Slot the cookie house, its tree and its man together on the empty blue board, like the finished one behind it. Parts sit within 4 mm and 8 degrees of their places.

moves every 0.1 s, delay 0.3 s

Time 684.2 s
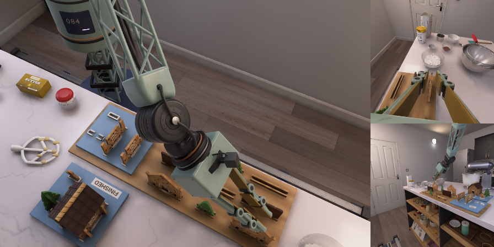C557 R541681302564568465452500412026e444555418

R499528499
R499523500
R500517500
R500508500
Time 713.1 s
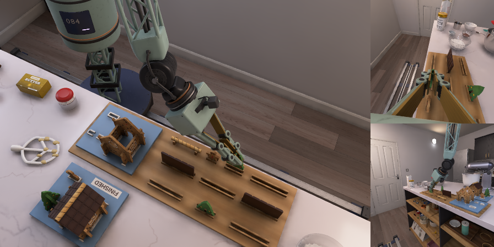C557 R534698351562571466452500412007e450537432

hold
hold
R496491501
R490481503
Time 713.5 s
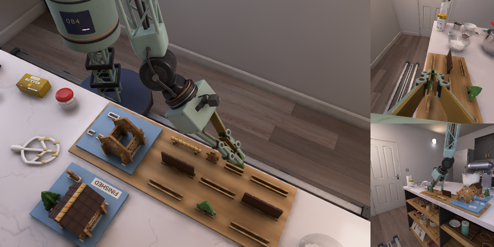C557 R534697351562571466452500412007e449536433

R477472507
R465472510501500501500
R456475511
R451477512502500502500
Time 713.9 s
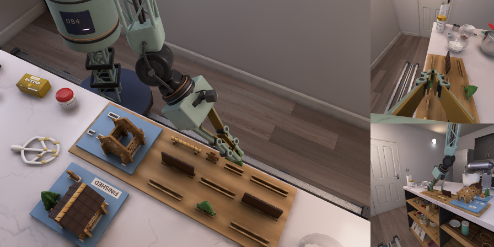C557 R531691352562571466452500412007e447533434

R449481513
R448483514
R447485515502499502500
R447487514
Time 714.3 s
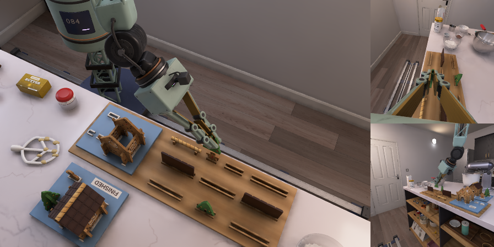C557 R513681356561572466452500413007e436521439

R447486515502499502500
R447488515502500502500
R447489515502500503500
R446491514
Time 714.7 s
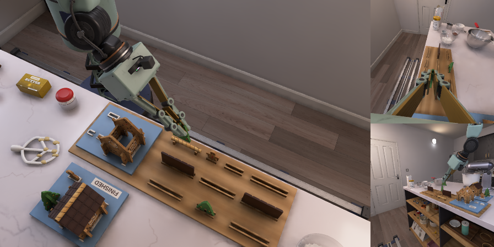C557 R491674362560573467452499412007e422511444

R445493514502499502500
R446494514502499502500
R446498515503500503500
R446502515
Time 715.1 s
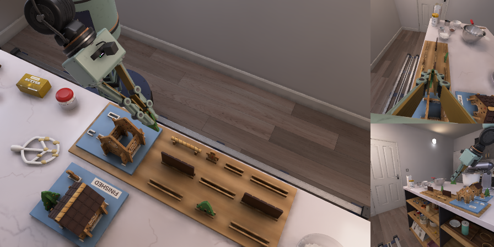C557 R469669368558574467452499412007e408503448

R448507514502500502500
R453512513
R460517510502500502500
R466521509
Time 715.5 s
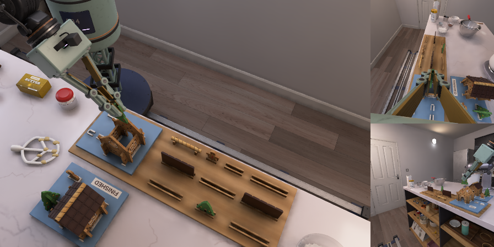C557 R447668374557576468451500413007e394498451

R472525507
R476529507501500502500
R481533505
R487534504
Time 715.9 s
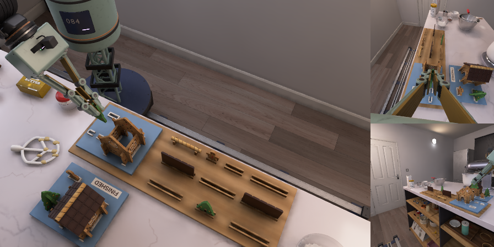C557 R431675378556577469452500413007e383500448

R491534502
R495531501
R497525501
R499519501
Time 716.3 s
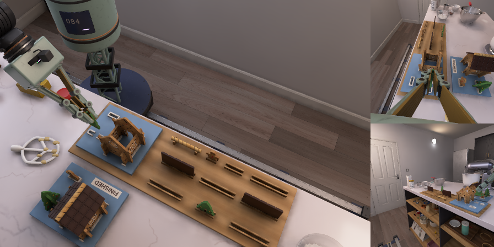C557 R424689380556577470452500412007e378508438

R500510501
R500503500500500501500
hold
hold
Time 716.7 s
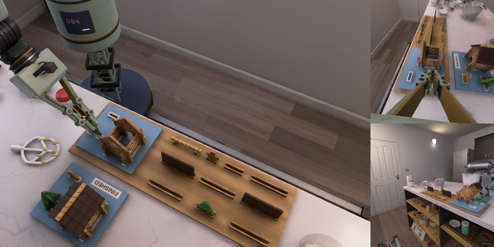C557 R423698381555578470452500412007e377517430

hold
hold
hold
hold
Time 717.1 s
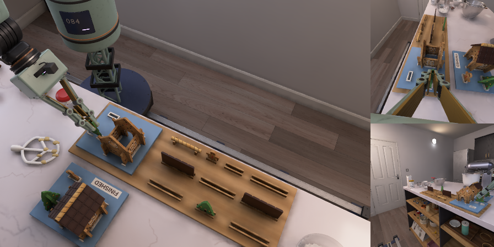C557 R423699380555578470452500412007e377517429

hold
R500501499
R501502499
R501503499
R500504499
R500504499
R500505500
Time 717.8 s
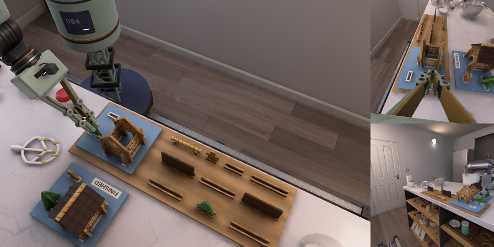C557 R423699380555578470452500412007e377517429

R500504501
R499505500
R500504499
R502502499
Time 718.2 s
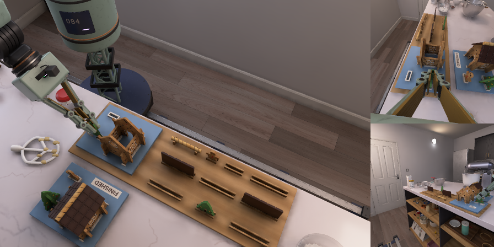C557 R423701380555578470452500412007e377519428

R502501500499499499500
R500502501498499497500
R497504501497500494500
R496504501496500493500
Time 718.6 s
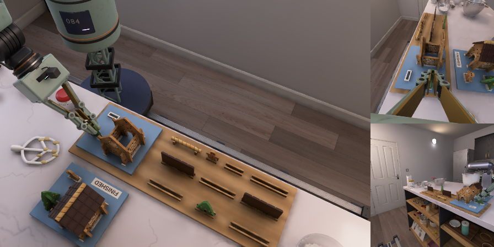C557 R423702380555578470452500412007e377520426

R497503502497500494500
R498502501
hold
R501500500500500501500
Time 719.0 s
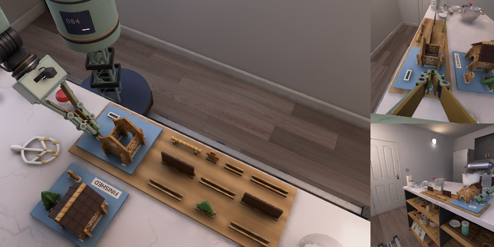C557 R422703380561572467452499412007e373524423

hold
hold
hold
hold
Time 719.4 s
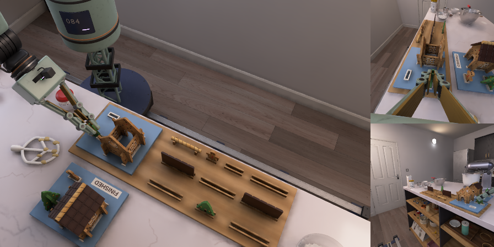C557 R422704380561571466452499412007e371526422

hold
hold
R500500500500500500519
hold
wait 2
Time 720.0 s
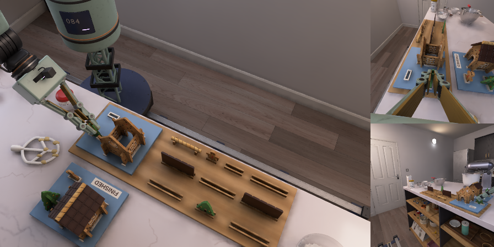C557 R422704380561572466452499412007e371526422

hold
hold
R500496500
R500488500
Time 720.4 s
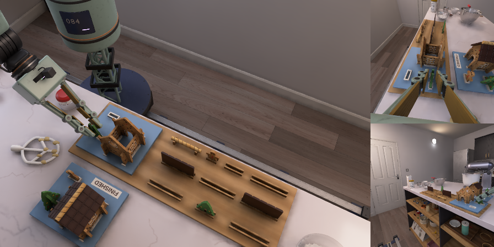C557 R422704380561572466452499412026e371526422

R500480500
R500475500
R500473499
R500472499
R505470496
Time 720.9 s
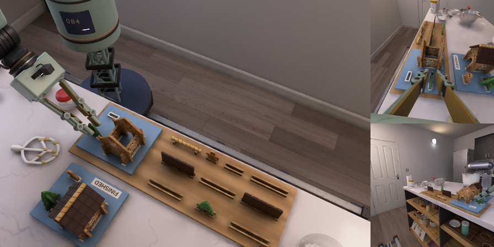C557 R422699380561571466452499412026e372522425

R515467490
R526468482
R535474475
R540483470500500499500
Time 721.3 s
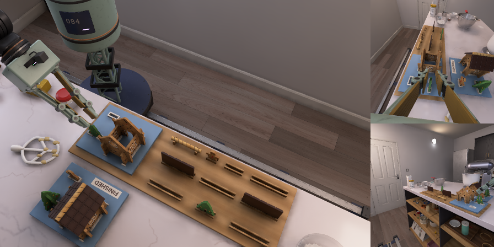C557 R423688380561572466452499412026e373512435

R543489469
R543493469
R544496468
R544499468
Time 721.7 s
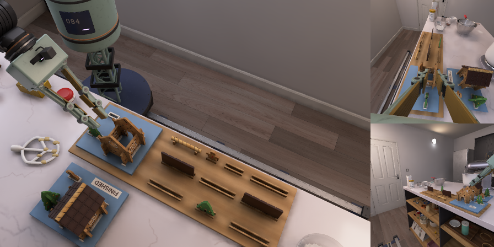C557 R436677370561572467452500412026e383506441

R544501468
R544502468
R543503469
R543505469
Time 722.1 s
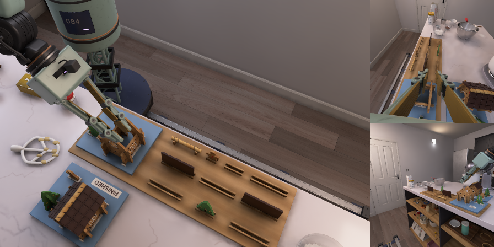C557 R454675357561572468453500412026e395509438

R544506468
R544508469499501498500
R542509470
R539512471
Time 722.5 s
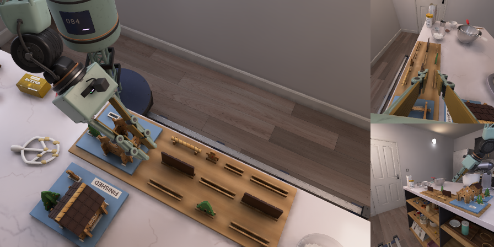C557 R472676344561572468453501412026e406515434

R535512474
R530515478
R525518481
R522521484
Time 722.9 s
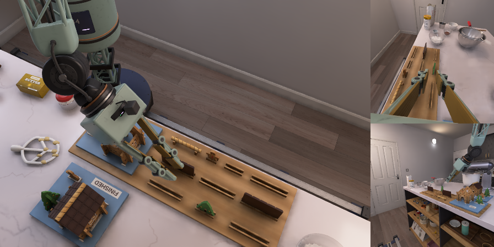C557 R490679332562572468453502412026e417525428

R517525487
R510525491
R504522496
R501515499
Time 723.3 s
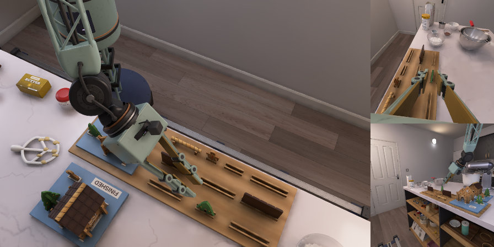C557 R501686324562572468453501412026e424535422

hold
R499502500
hold
hold
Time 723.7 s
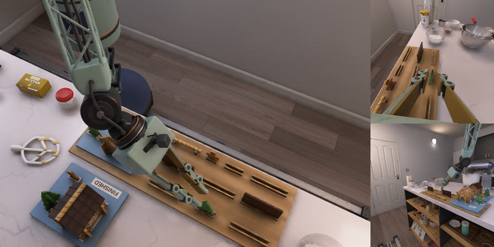C557 R504695321562571467452501412026e427542418

hold
hold
hold
hold
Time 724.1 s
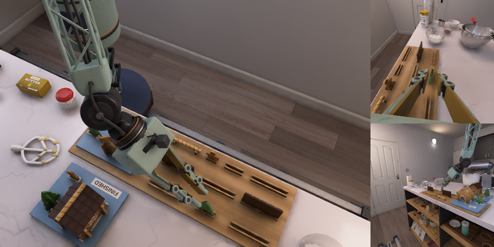C557 R504695321562571467452501412026e427542418

hold
R500508500
R500517500
R501524500
R501525500499500500500
R500520500
R499516500
hold
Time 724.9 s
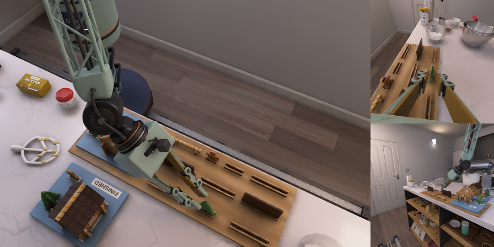C557 R504701321562571467452501412026e428546416

R500502500
hold
R500500500500501500482
R500500500
